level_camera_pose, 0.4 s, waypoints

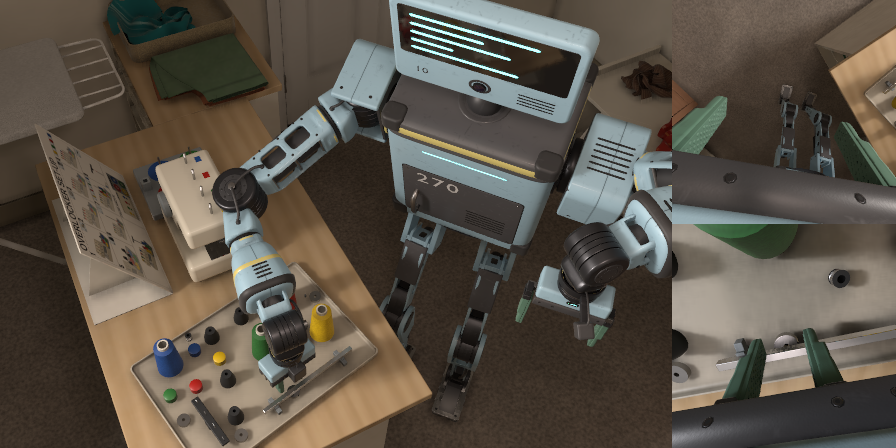R -87 1388 651, 0 100 0, 78 1 63, 39. L 380 1024 580, -1 100 0, -93 -1 37, 110. Base. Camera 1430, 1 79 61, 100 -1 0
R478847413500600500578501563039 L595756395499600500407499537110 B500500500

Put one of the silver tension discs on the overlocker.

R478853413500600499578501563039
